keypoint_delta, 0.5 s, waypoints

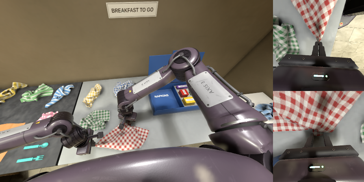R -55 653 234, 0 100 -1, -98 0 21, 33. L -255 619 84, 1 100 0, 13 0 -99, 2. Base. Head -8 52. Camera 670, 0 79 61, 100 0 0

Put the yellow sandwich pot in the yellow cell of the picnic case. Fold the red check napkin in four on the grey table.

R500507499 L500500500499500504500500496 B500500500
